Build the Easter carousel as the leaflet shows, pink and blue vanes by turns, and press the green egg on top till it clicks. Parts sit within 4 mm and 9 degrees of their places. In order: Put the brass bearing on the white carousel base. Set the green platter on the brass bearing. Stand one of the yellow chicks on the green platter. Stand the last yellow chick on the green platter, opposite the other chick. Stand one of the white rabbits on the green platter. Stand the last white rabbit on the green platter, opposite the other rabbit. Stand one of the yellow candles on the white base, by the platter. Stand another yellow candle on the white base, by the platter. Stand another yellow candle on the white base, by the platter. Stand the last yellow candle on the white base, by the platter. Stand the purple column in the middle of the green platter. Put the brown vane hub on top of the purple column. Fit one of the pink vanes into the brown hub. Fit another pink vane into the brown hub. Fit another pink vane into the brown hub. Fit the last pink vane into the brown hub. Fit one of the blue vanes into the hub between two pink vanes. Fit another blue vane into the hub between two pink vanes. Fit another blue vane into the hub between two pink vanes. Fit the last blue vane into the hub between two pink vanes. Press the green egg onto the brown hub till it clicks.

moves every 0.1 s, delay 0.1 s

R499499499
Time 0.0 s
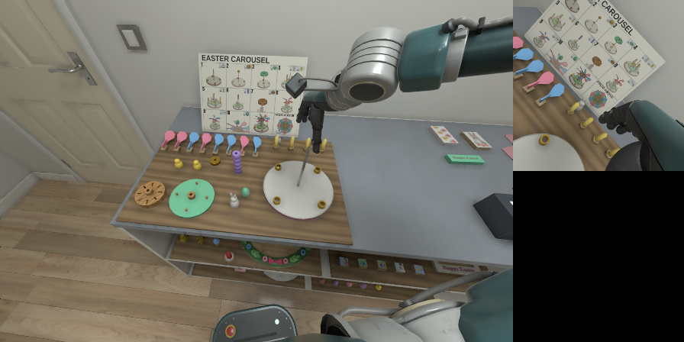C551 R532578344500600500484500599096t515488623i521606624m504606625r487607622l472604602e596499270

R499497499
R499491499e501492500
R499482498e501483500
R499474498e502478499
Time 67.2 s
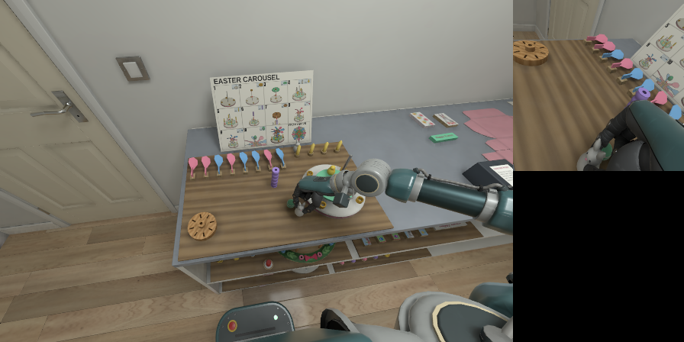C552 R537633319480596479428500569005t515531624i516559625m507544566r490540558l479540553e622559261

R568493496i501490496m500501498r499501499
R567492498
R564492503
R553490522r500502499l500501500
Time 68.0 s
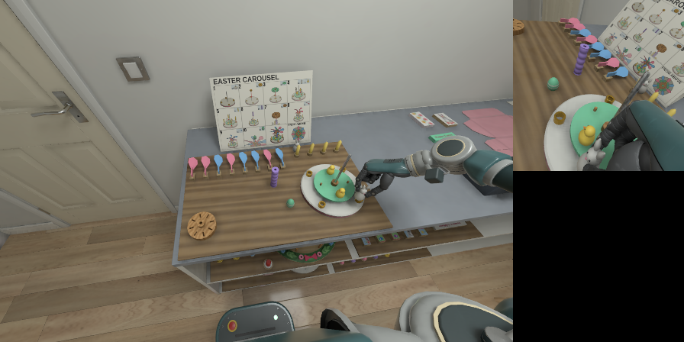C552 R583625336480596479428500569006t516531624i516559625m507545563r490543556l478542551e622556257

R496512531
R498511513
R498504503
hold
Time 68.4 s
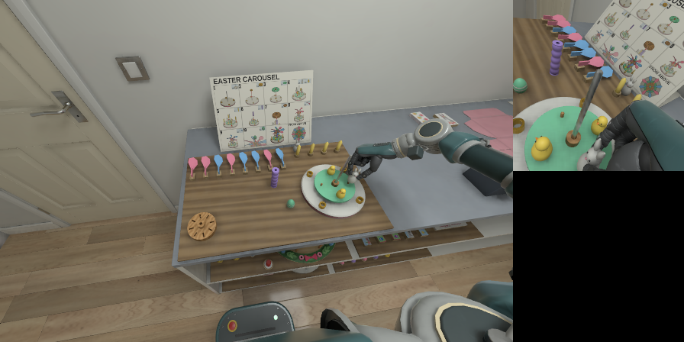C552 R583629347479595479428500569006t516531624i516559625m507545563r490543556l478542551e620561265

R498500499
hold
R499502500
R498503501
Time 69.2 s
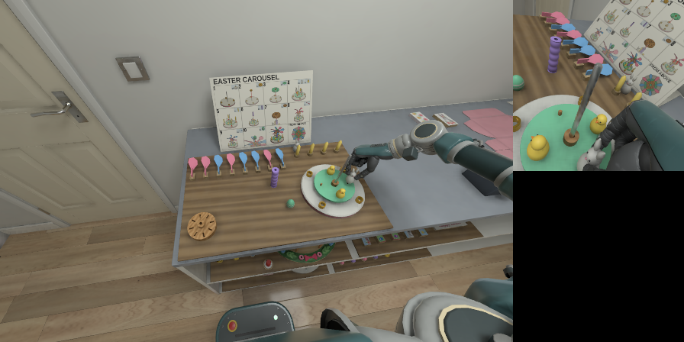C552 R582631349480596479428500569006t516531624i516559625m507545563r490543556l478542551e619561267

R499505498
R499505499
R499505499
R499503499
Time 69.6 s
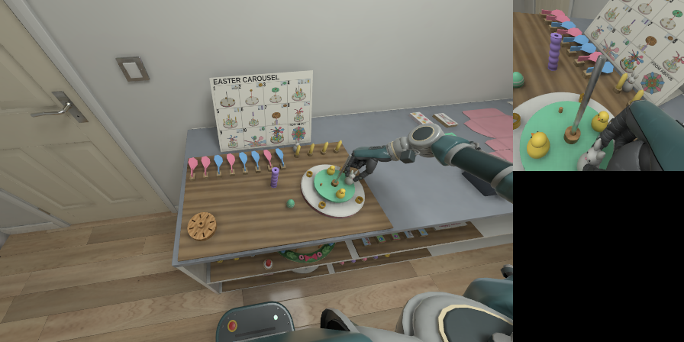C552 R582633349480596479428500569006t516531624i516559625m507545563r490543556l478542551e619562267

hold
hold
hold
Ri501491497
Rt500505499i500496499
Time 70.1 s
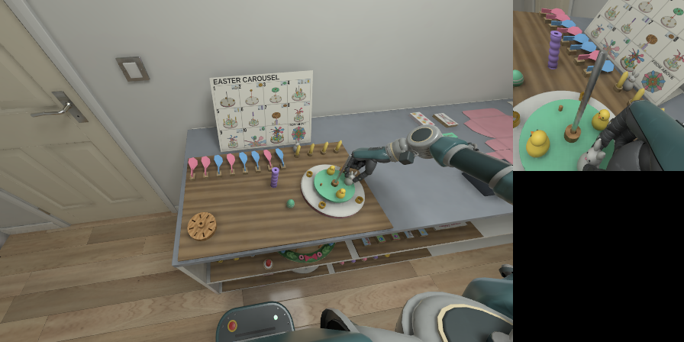C552 R582634349480596479428500569006t516531624i516559625m507545563r490543556l478542551e619562267

Rt500499500i501500500
Ri500501500
Rt500498500i500502500
Rt500498500i499502500
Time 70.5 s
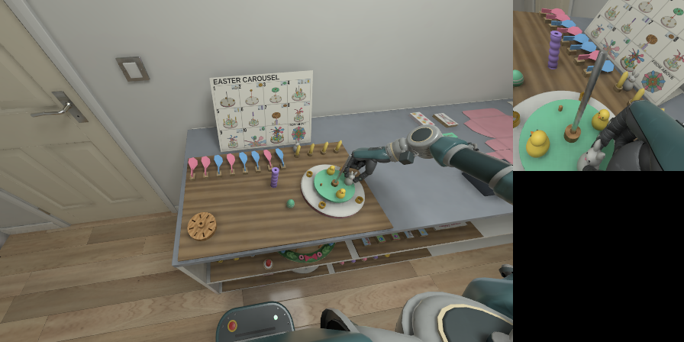C552 R582634349480596479428500569009t516529624i516561625m507545563r490543556l478542551e619562267

Rt500497500i499503500
Rt500493500i500508500m500500503r500499502l500500502
Rt500495500i500508500m500499506r500498506l501498505
Rm500499504r500499504l501497505
Rm499499507r500497504l501498505
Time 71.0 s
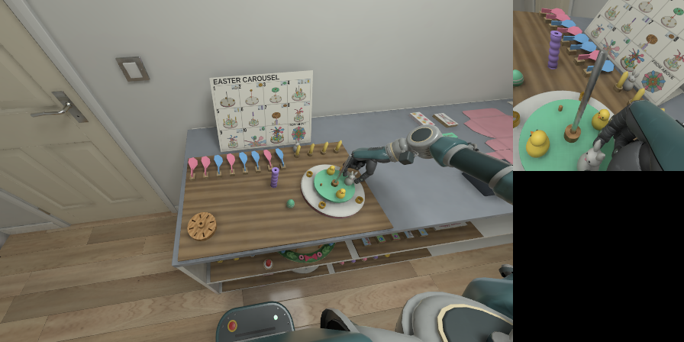C552 R582634349480596479428500569018t515523624i516568625m507545566r490542558l478541553e619562267

R499486499i500501500r500498504l500500503
R499466499m500500502l500500502
R499451499m500500502l500500502
R499447498r500501502
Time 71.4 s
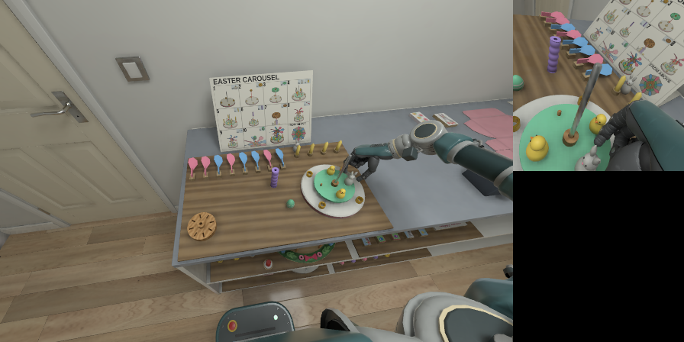C552 R582626349480596479428500569020t515522624i516571625m506544572r490539564l478539558e620559265

R492456508500499499500
R482469523501498499500
R472489537502497498500
R467506545502497497500e478511546
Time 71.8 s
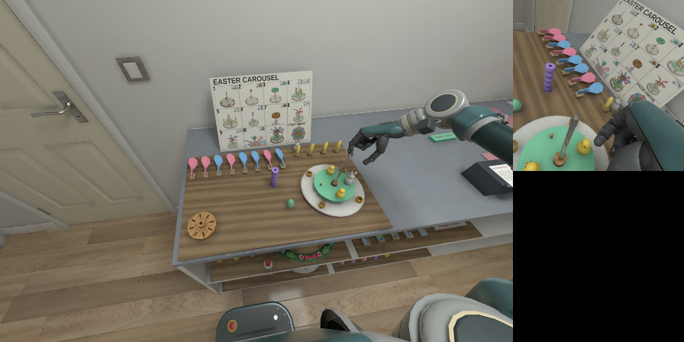C552 R578610355481596480427500568020t515522624i516571625m506543574r490540566l478539560e617560273

R464517548503496497500e472511550
R464519548504496497500
R464520547504497497500
R465520547504497497500
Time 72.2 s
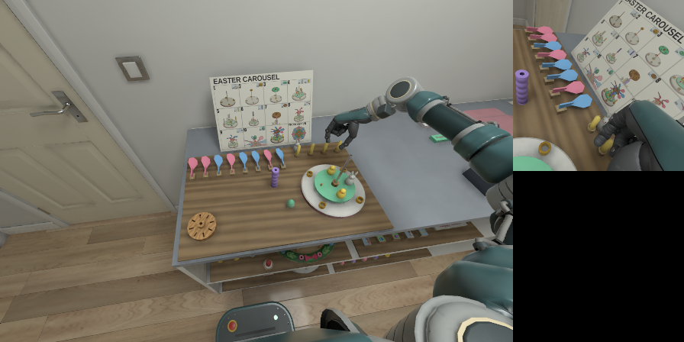C552 R564616375486597483423500564020t515522624i516571625m506543574r490540566l478539560e604565293

R465520548504496497500
R465519548504496497500
R470520538504497498500
R480522524503499498500
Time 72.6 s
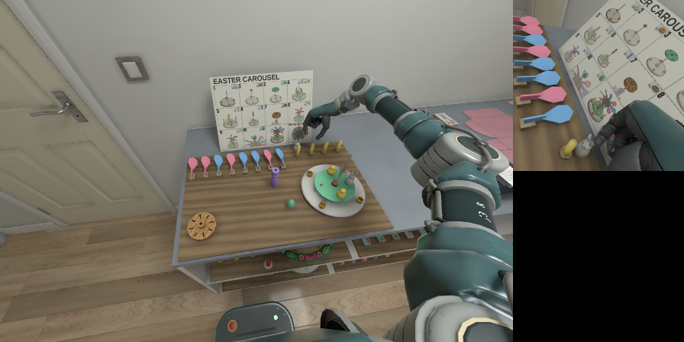C552 R551623393490598485420500560020t515522624i516571625m506543574r490540566l478539560e587569307

R492518511
R498508503
hold
hold
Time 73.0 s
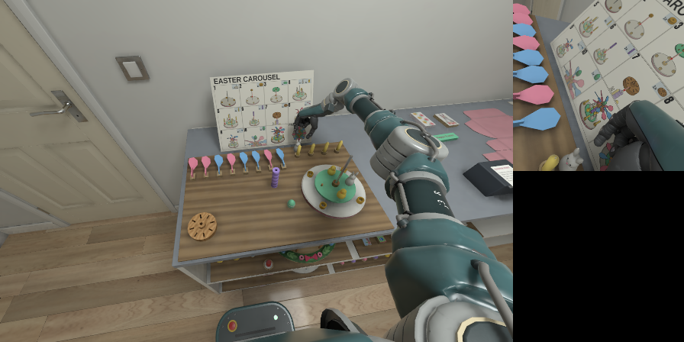C552 R547630401491599487420500559020t515522624i516571625m506543574r490540566l478539560e575572314

hold
hold
R498499497
hold
R498498497
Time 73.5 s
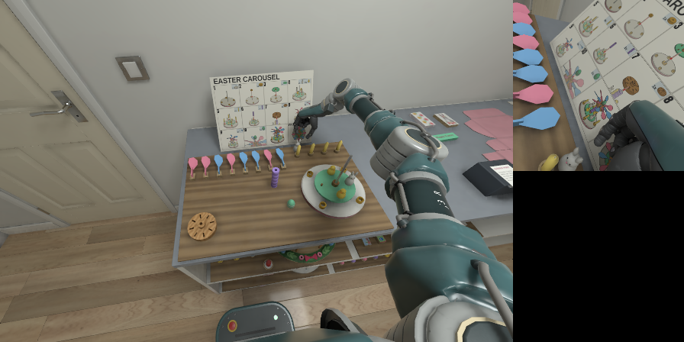C552 R547630401491599488420500560020t515522624i516571625m506543574r490540566l478539560e575572313

hold
hold
hold
R495507495
R491515492e500505500
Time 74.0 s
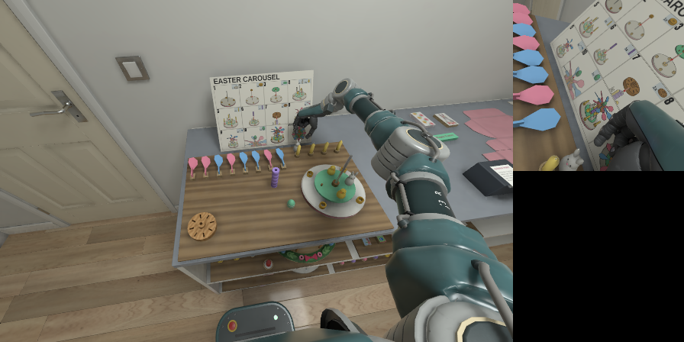C552 R546630401491599488420500560020t515522624i516571625m506543574r490540566l478539560e575572313

R491520492500499500500
R495520495
R497521497
R498517497
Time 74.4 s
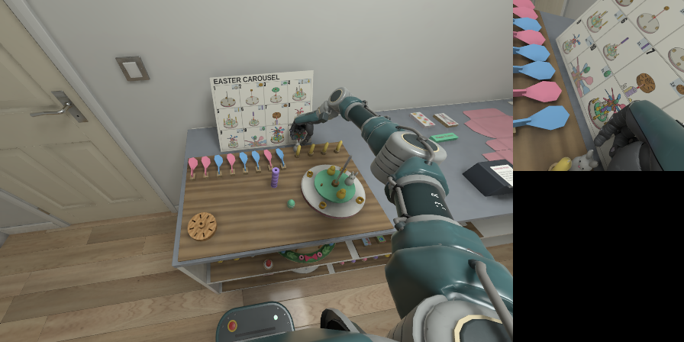C552 R544639399491599488419500559020t515522624i516571625m506543574r490540566l478539560e574576313

R498510497
hold
R499499498
hold
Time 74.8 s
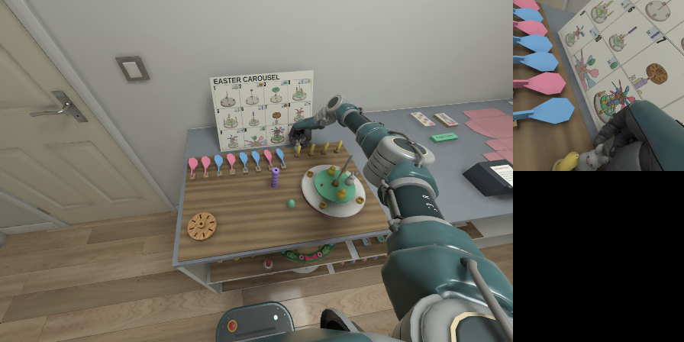C552 R543643399491599488419500559020t515522624i516571625m506543574r490540566l478539560e573577313

Rt500502500i500498500
Rt500504500i500496500
R500498498
Rt499503500i499496500
Rt500503500i500496500
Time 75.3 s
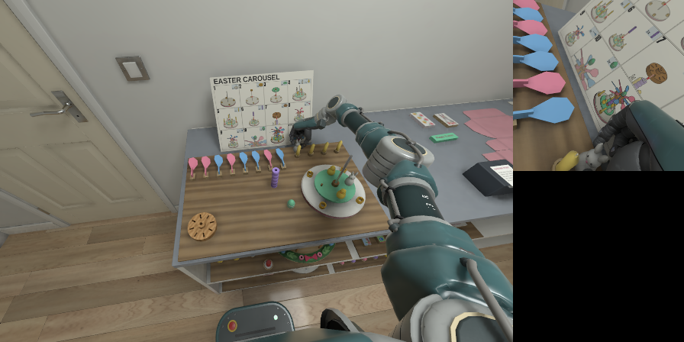C552 R544643399491599488419500559014t515526624i515567625m506543574r490540566l478539560e572577313

R498499497t500503500i500496500
Rt500503500i500495500
Rt500503500i500495500
Rt500503500i501495500
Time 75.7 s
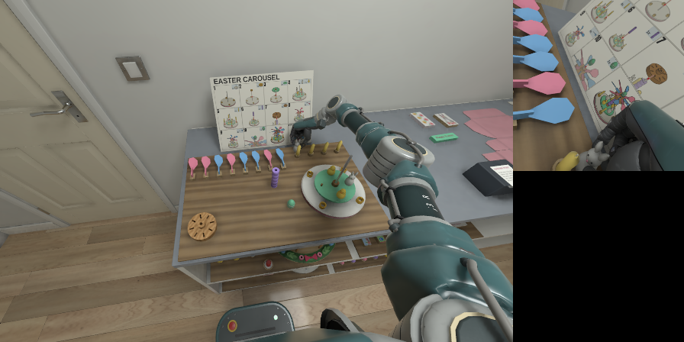C552 R543643399491599488419500559009t515529624i515562626m506543574r490540566l478539560e573577313

Rt500501500i500498499
Rt501505499i501494498m500500499r500500499l501500499
Rt501510497i501491496m500500497r500500497l501500497
R499497498t501511497i502490497
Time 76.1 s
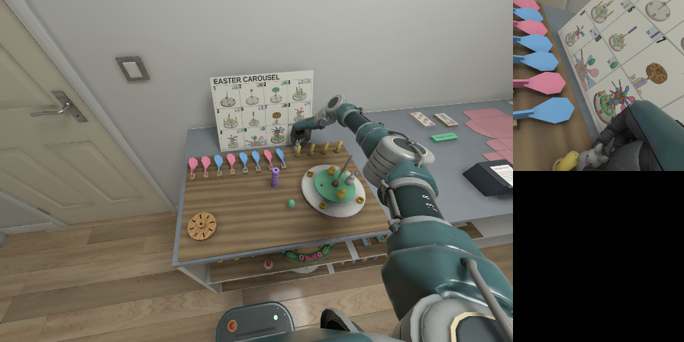C552 R544643399491599488419500559006t516530624i516559625m506544573r490540564l479539558e573577313

R499489498t500511497m500500497r500500497l501500497
R499478498m500500497r500500497
R499462497t501510497i501491497m500500497l500500498
R500453495500498500500m500500497r500500497l500500498
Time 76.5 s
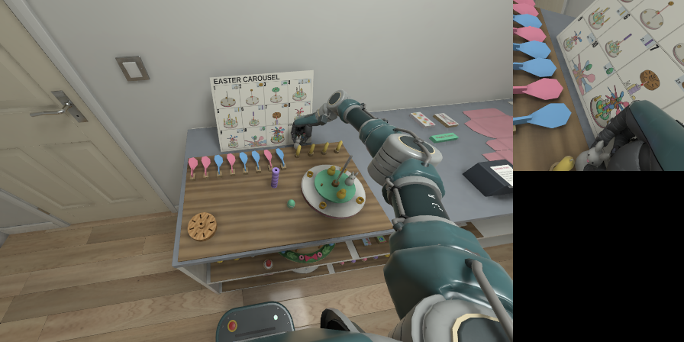C552 R544637399491599488419500559005t515531624i517559625m506544569r490540561l479539556e575575313

R503456482500486500500
R506468467500472500500m500500497r500501497l500501498e511486497
R509484456500461500500e508492497
R511495451500456500500m500500497l500501498e505498498
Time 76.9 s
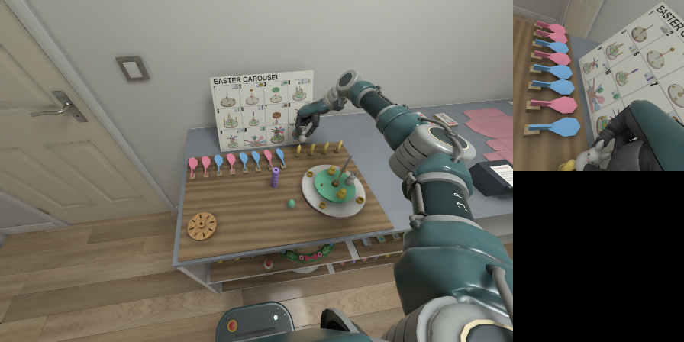C552 R546621388496599487404500528005t515532624i516559625m506544565r490541558l479540553e583567310

R511502448499453500500e504502496
R511503447499453500500m500501498r499501499l500501499e506502497
R511504446498453500500e509501493
R512503446498453500500
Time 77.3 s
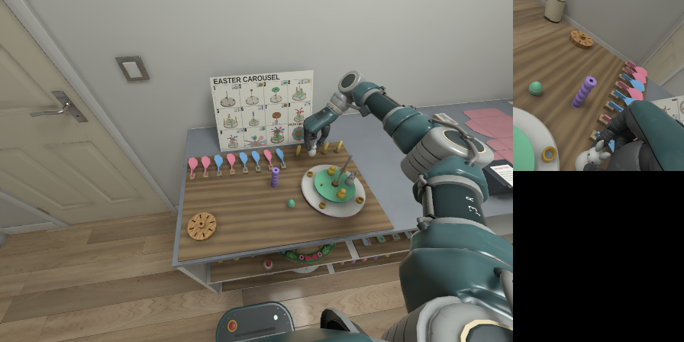C552 R551622370505599487404501471005t515532624i516559625m506545563r490541557l478541552e586568308

R512503447499453500500t502510497r500502499
R511505450499455500500
R508512461498465500500
R505519475498478500500
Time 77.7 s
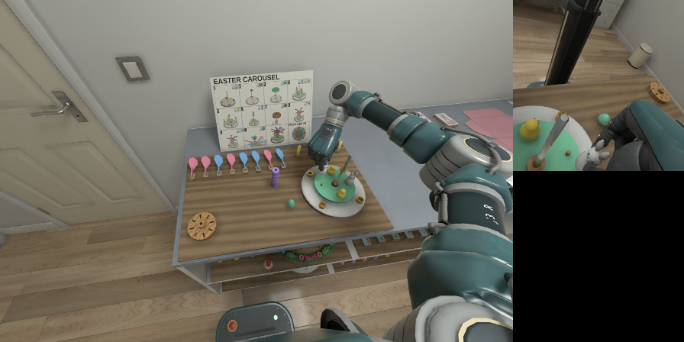C552 R556624350512599493441501420005t516532624i516559625m506545563r490543556l478542551e593568303

R502515488499490500500
hold
R499500498
hold
hold
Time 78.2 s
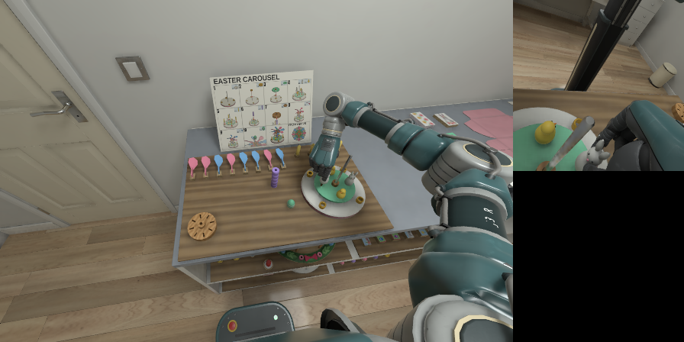C552 R558629345513599493452500412005t516532624i516559625m506545563r490543556l478542551e595570301

R498502498
R497504497e498499503
R497505497
R498504497
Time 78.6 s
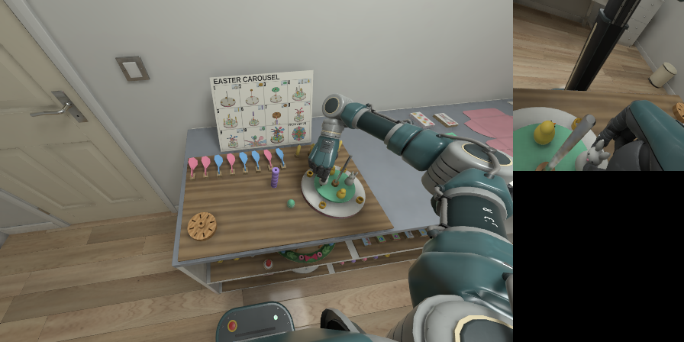C552 R557630345513599493452500412005t516532624i516559625m506545563r490543556l478542551e595569301

R499505498
R499505499
R499505499
R499505497
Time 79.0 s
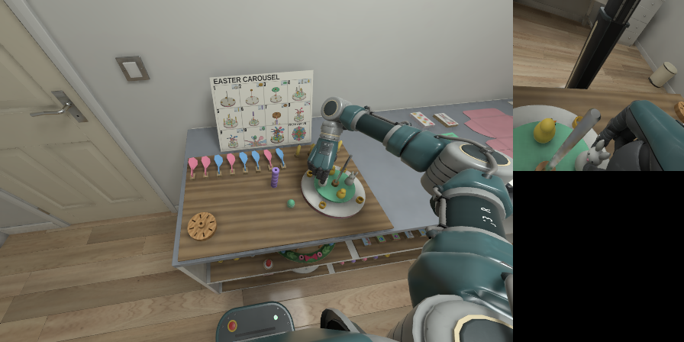C552 R557632345513599493452500412005t516532624i516559625m506545563r490543556l478542551e595570301

R499504496
R500503496
hold
R499500498
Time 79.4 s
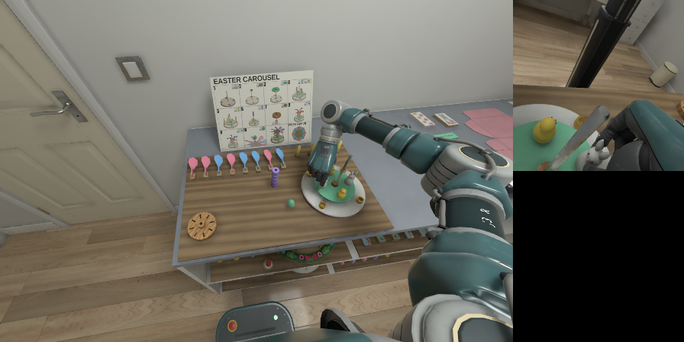C552 R557634344513599493452500412005t516532624i516559625m506545563r490543556l478542551e595571301

hold
hold
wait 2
R500500499
hold
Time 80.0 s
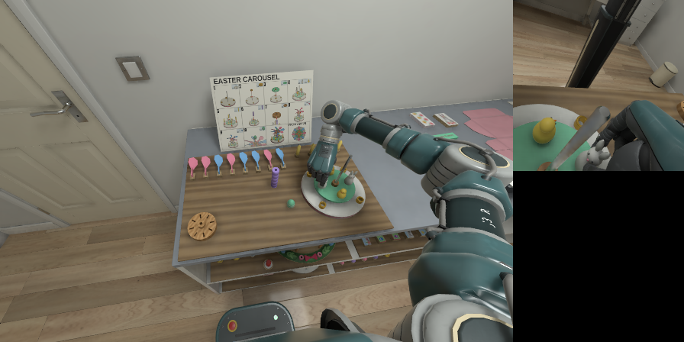C552 R557634344513599493452500412005t516532624i516559625m506545563r490543556l478542551e595571301

hold
hold
Rt501505499i501495499
Rt500501500i500499500
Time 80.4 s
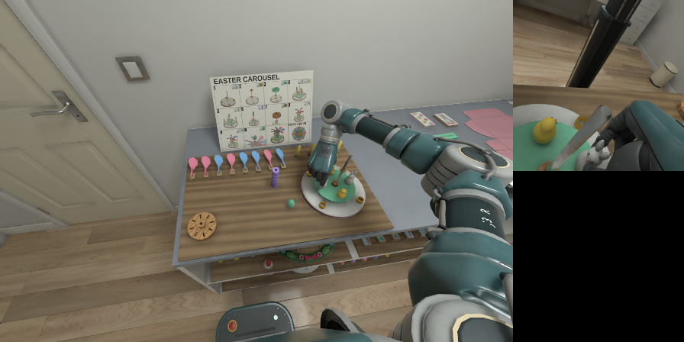C552 R557634344513599493452500412005t516532624i516559625m506545563r490543556l478542551e595571301

Rt500499500i500501500
Rt500499500i500501500
R499500498t500498500i500502500
Rt500498500i499503500
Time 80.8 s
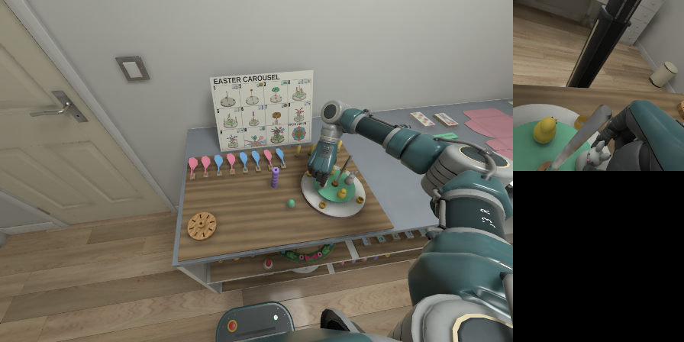C552 R557634344513599493452500412009t516529624i516561625m506545563r490543556l478542551e595571301

Rt500496500i499504500
Ri500503500
Rt500498500i500503500m500500502r500499501l500499501
Ri500503500r500500503l500498504
R499490499m500498507r500499504l500499503
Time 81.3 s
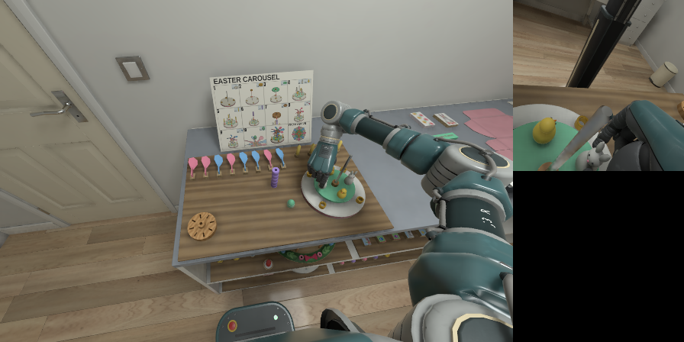C552 R557634344513599493452500412014t516526624i516565625m506545563r490543556l478541552e595571301

R499471499m500498508r500497505l501498503
R495456503500504500500m500500507r500497504l501499504
R486455510500514499500r500498504
R474461519499525499500m500500502r500500502l500501503e490486511
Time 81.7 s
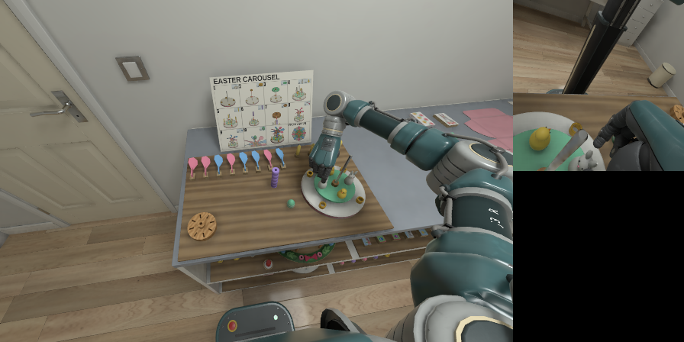C552 R556622345513599493448501415015t515525624i516568625m506543572r490540563l479539557e595567301

R465468528499536499500i499500500m500500502r500500502l500500502
R464477536499543499500
R473490540499546499500r500500502
R485504544499546500500r500501501
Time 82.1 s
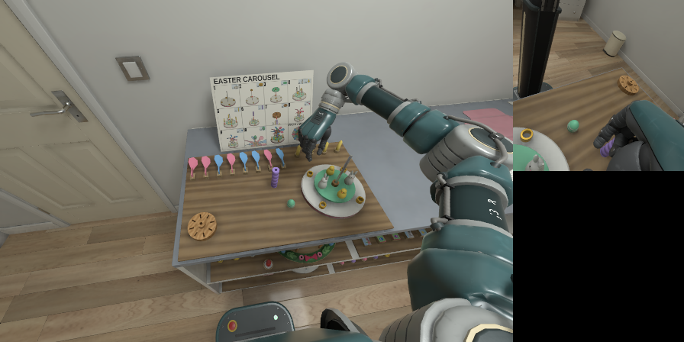C552 R544611355510599486416500445015t515525624i515568625m507543574r490539565l478539559e591564305

R498519548500546500500e492507506
R508530551500545500500e491509505
R512535552500544500500
R511535545500538500500
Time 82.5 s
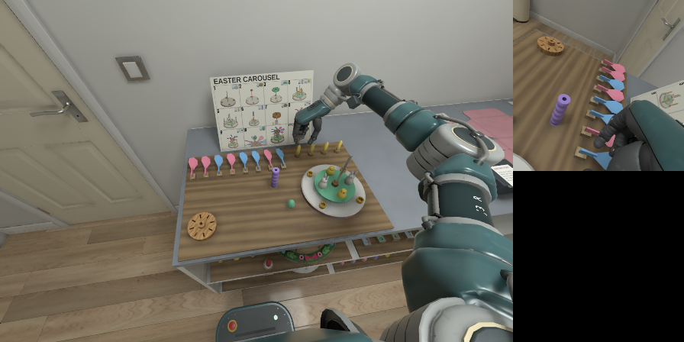C552 R542619378497598480401500515015t515525624i515568625m507543574r490540566l478539560e586567308

R508533530501527499500
R505525515501515499500
R502514504501506499500
R500504500
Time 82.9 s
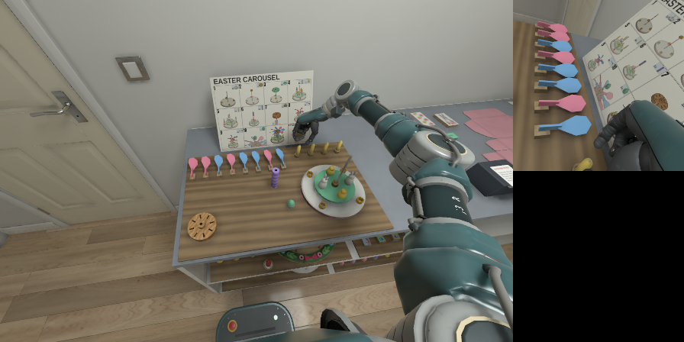C552 R545630390490598481412500547015t515525624i515568625m507543574r490540566l478539560e582572309

hold
R499499498501500500500
hold
hold
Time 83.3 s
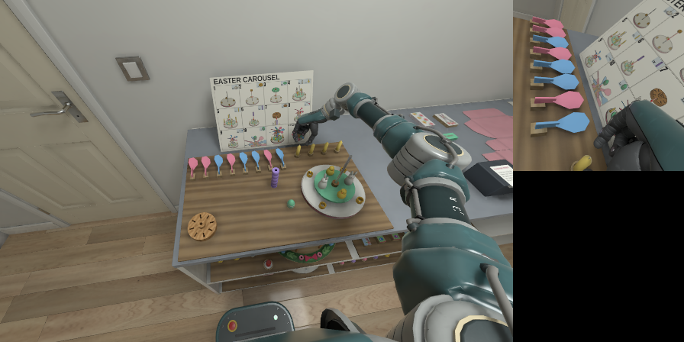C552 R545631390491598482412500548015t515525624i515568625m507543574r490540566l478539560e583572309

R497509499i501498500
R494519500t500505499i501494499m500500499r500500499l501500499
R494523500t500501500i500498500m499500500r500500501l501500500
R497520500t500504499i500496499m500500499r500500499l500500499
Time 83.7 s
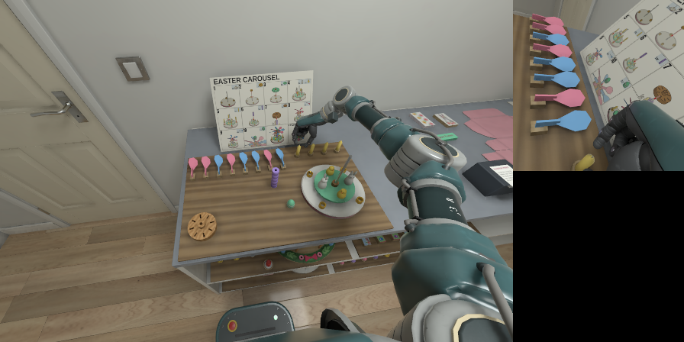C552 R543636390490598482412500548011t516528624i516565625m507543574r490540565l479539559e580575310

R499512498t499498501i499503501m500500501r500500501l500500501
hold
R500499498
Ri500501500
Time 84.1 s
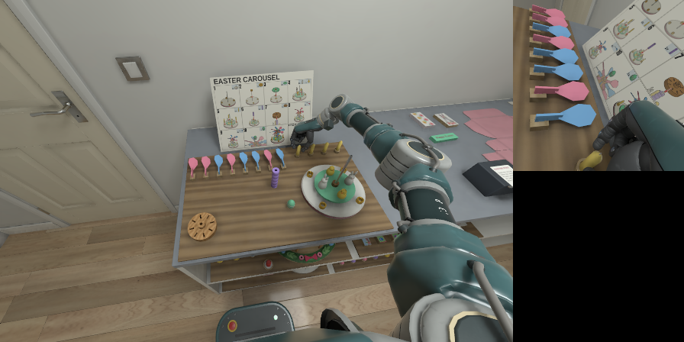C552 R543640390490598483412500548014t515526624i515567626m506543575r490540566l479539560e578577310

hold
hold
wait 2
R499498497
hold
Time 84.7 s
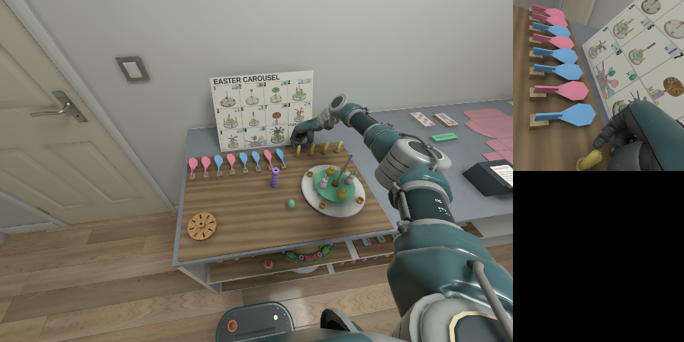C552 R543640390490598483412500548015t515526625i515567626m506543575r490540566l479539560e579577310

hold
hold
Rt500504500i500496500
Rt500506500i500494500
R498499499t500506500i500494500
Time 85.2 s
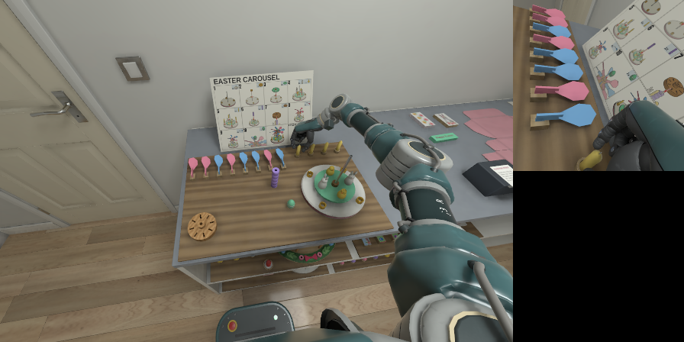C552 R543640390490598483412500548010t515529625i515564626m506543575r490540566l479539560e579577310

Rt500505500i500493500
Rt500505500i501493500
Rt500505500i501493500
Rt501503499i501495499m500500499r500500499l500500499
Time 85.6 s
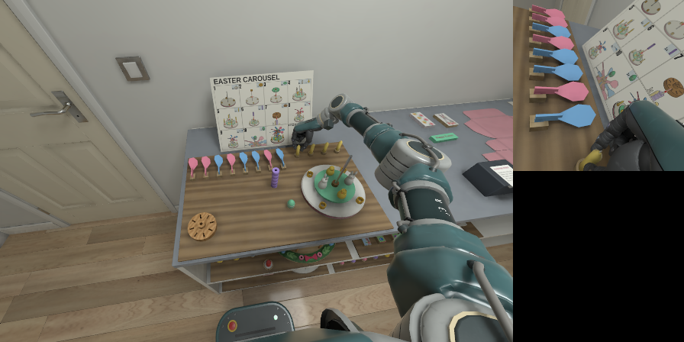C552 R543640391490598483412500548003t515533625i516559627m506543575r490540566l479539560e578577311

R500499498t501508497i501492496m500500498r500500498l500501498
Rt501512496i502488495m500500497r500500497l501500497
Rt501513496m500500497r500500497l501500497
R499497498m500500497r500500497l501500497
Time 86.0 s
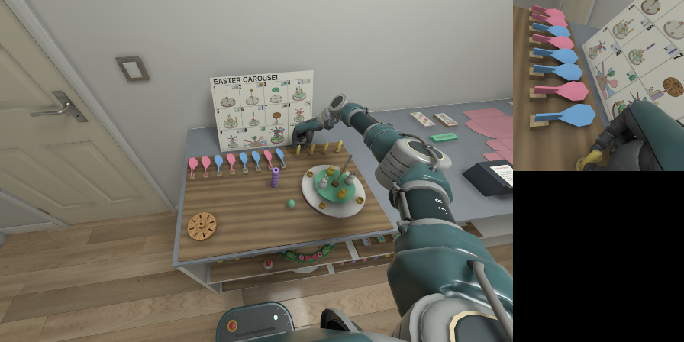C552 R543640391490598483412500548002t515533624i516557626m506544572r490540564l479539558e578577310

R499490498m500500497r500500497
R499481496m500500497r500500497l500500498
R502474487e522486491
R505473475m500500497r500500497l500500498
